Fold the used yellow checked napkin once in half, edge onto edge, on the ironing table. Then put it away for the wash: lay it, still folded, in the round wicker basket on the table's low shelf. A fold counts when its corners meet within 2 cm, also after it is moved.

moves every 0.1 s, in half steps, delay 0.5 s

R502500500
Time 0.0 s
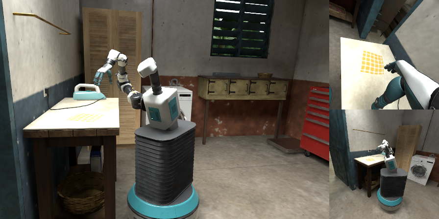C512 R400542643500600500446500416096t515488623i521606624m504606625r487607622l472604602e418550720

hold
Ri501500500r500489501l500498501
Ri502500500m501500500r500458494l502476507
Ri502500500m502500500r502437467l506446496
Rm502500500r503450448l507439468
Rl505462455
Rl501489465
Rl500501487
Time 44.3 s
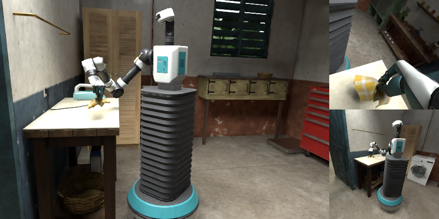C512 R408558593500600498577499437000t514535625i523547624m508549626r490543556l478542551e412554669

R548510557501460484500
R548512557501462482500
R550520561501462480500
R554528567501464478500
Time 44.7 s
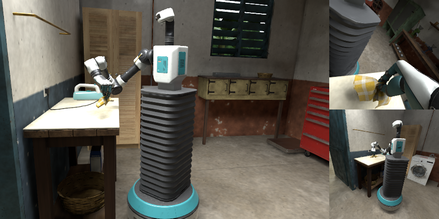C512 R415558603504600498591495458000t514535625i523547624m508549626r490543556l478542551e409550676

R561540574503470478500
R561552578503478480500
R551568577505488484500
R539582572507500490500
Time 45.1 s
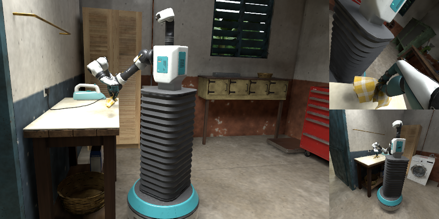C512 R424559614514599500598486484000t514535625i523547625m508549626r490543556l478542551e408547685

R528594564508512497500
R524600559508520505500
R527600552507526512500
R533596548505530516500
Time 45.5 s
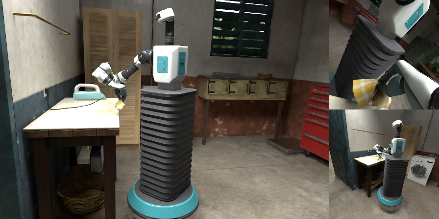C512 R436566628527596505596472504000t514535625i523547625m508549626r490543556l478542551e409543698

R539586542503534518500
R540578536501536520500
R536568530499538520500
R530562526499538520500
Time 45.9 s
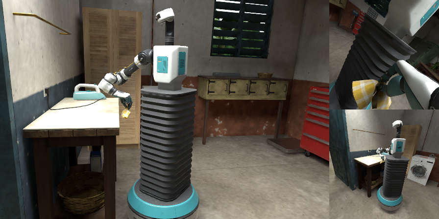C512 R443586643531595508595470495000t514535625i523547625m508549626r490543556l478542551e415535716

R519554521499538518500
R513548517499538518500
R507544516499540516500
R501540512501540516500
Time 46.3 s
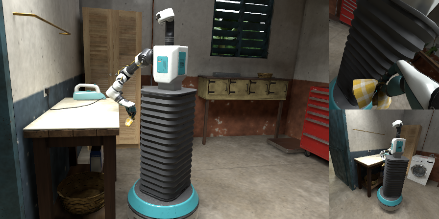C512 R449603652521598504594481473000t514535625i523547625m508549626r490543556l478542551e423530727

R493536510503540514500
R488532507503540514500
R484526507505540514500
R482522503505540514500
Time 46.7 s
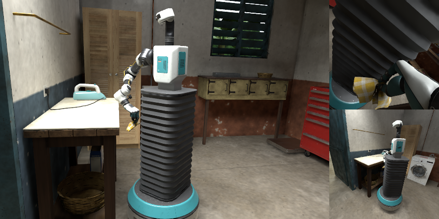C512 R452613656509600500586492449000t514535625i523547625m508549626r490543556l478542551e435529735

R480516501505538514500
R478512499505538516500
R478506501507538516500
R480502501507534514500
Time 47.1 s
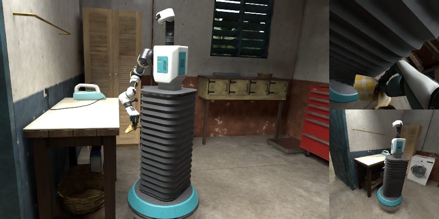C512 R450620658500600500569500428000t514535625i523547625m508549626r490543556l478542551e449531740

R486500499505526510500
R492500499503516508500
hold
hold
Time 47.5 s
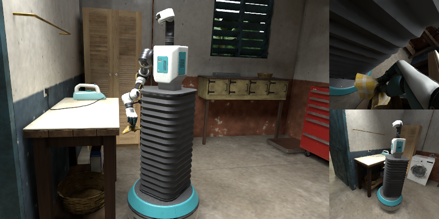C512 R447622659492600504550507414000t514535625i523547625m508549626r490543556l478542551e458533741

R500502498
hold
hold
hold
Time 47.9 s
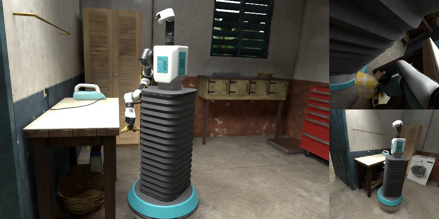C512 R443622659487599509533513406000t514535625i523547625m508549626r490543556l478542551e468535741

hold
R500502496
hold
hold
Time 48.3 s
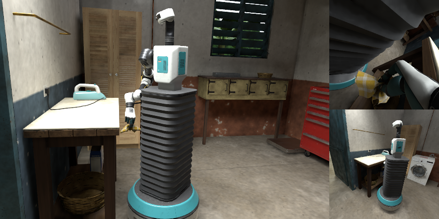C512 R443622660486599510532514406000t514535625i523547625m508549626r490543556l478542551e468535741

hold
hold
R500504498
R500510498e498508500
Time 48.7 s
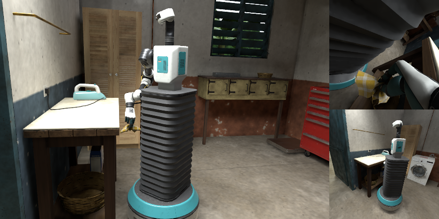C512 R443622659486599510532514406000t514535625i523547625m508549626r490543556l478542551e468535741

R502520498e496516500
R502530500e496524500
R502538498e494530500
R500544498e492536499
R500554498e496544496
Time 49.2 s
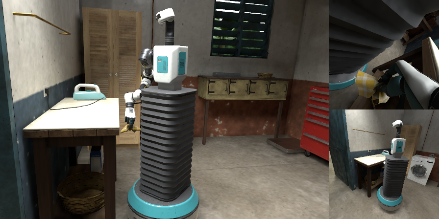C512 R443622659486599510532514406000t514535625i523547625m508549626r490543556l478542551e469535740

R500558500e502546494
R502558500e503546492
R502550498e498540494
R502544498502500500500e492536497
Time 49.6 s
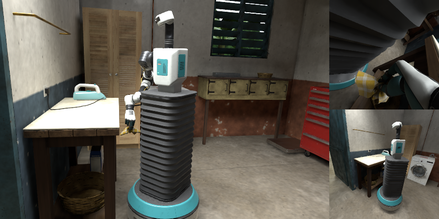C512 R443629659486599510532514406000t514535625i523547625m508549626r490543556l478542551e468542740

R500548498e492538497
R502552500e494540496
R500552498e492538497
R502550498e490536497
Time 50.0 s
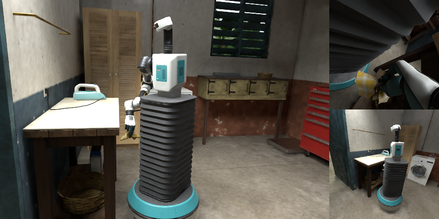C512 R443639660486599510532514406000t514535625i523547625m508549626r490543556l478542551e469548739

R500550498e490536497
R502552500e492536495
R502552500e492536495
R502554500e492536495
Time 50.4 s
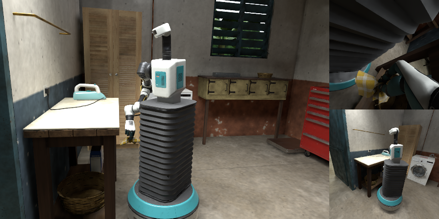C512 R443649660486598511532515406000t514535625i523547625m508549626r490543556l478542551e467558738

R500552498e490536493
R500552498e490536493
R502552498e488536493
R502552500500500500500e488534493
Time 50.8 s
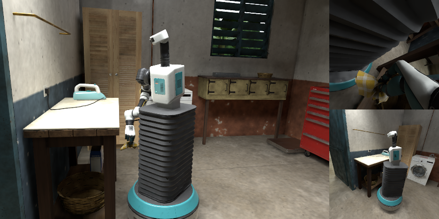C512 R443658660486598511532515406000t514535625i523547625m508549626r490543556l478542551e466564737

R502550500e484532493
R500552500e486534493
R500552500e485534491
R500550500e485534491
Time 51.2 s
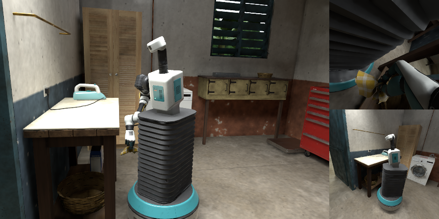C512 R443668660486598511532515406000t514535625i523547625m508549626r490543556l478542551e464571736

R502548500e485532491
R502550498e485532489
R500548498e483532489
R500548498e483530489
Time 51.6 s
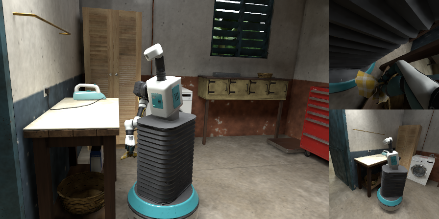C512 R443679660486598511532515406000t514535625i523547625m508549626r490543556l478542551e461579734

R500546498e481528489
R500544498e477524487
R500536498498500500500e469516488
R500526498e475510492
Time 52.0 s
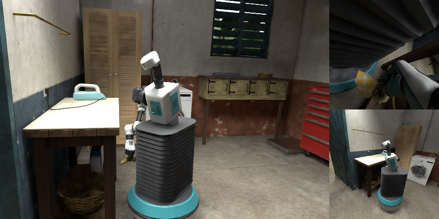C512 R443688660486598511532515406000t514535625i523547625m508549626r490543556l478542551e459584733

R500516498e488506495
Re496504496
R500504500500500502500
hold
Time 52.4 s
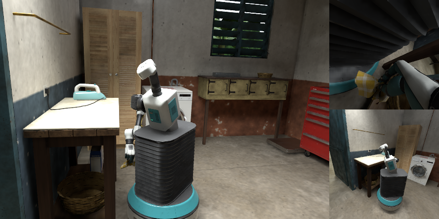C512 R443696659486598511532515406000t514535625i523547625m508549626r490543556l478542551e455590730

hold
hold
hold
hold
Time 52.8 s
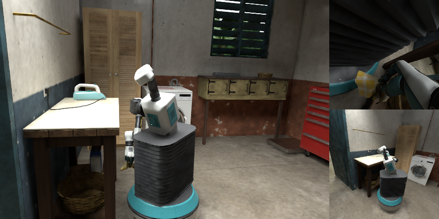C512 R443700659486599510532514406000t514535625i523547625m508549626r490543556l478542551e452591729

R500502498500502498500
R496500496500506498500
R489500491500512498500
R485498487502516498500
R481498483502518496500
R479498483500520496500
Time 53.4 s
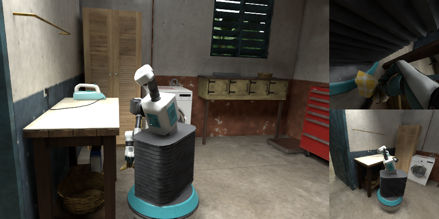C512 R443700659486598510532514406000t514535625i523547625m508549626r490543556l478542551e453591729

R479500485500520496500
R479500485500522498500
R479500483500520498500e466506494
R479500485500520498500e464504494
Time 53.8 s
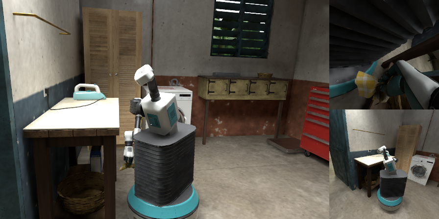C512 R440699657489599511524514404000t514535625i523547625m508549626r490543556l478542551e449592729

R479502485500520496500
R479500485498522498500
R481502487498522498500
R481502489498522498500e480506493
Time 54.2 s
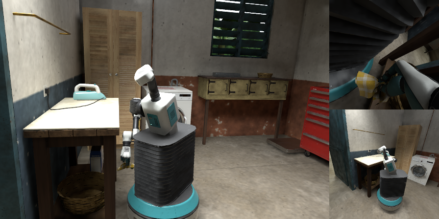C512 R436699654493599512511513401000t514535625i523547625m508549626r490543556l478542551e444594728

R481502489498522498500e474504494
R479504489498524498500e473504492
R479504489498524500500e471504492
R479504491498524500500e475504492
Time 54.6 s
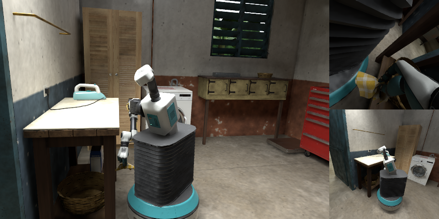C512 R433698651496599513499513401000t514535625i523547625m508549626r490543556l478542551e438594727

R480504493498526500500e484504493
R480504493496528500500e490506495
R478504495494528500500e490504497
R476502498494528502500e492502497
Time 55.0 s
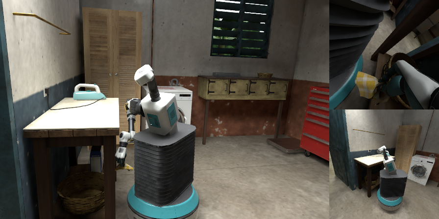C512 R429699649499599512484511402000t514535625i523547625m508549626r490543556l478542551e433595726

R476500500494532504500e494502498
R476498502492534505500e498502498
R474492500490538507500
R472484498489538509500
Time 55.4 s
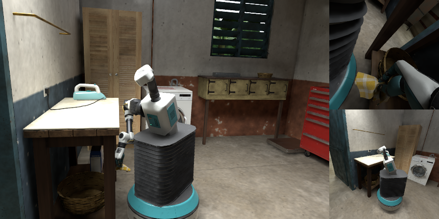C512 R424699647501600510468510406000t514535625i523547625m508549626r490543556l478542551e429596724

R470476496487540511500
R467468488487538511500
R456460473485534513500
R443458456485530515500
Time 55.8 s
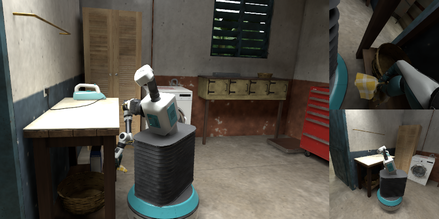C512 R420699647501600505448505414000t514535625i523547625m508549626r490543556l478542551e428596724

R430474440489520513500
R422494435495510508500
R424516441498502502500
R431532452502498496500
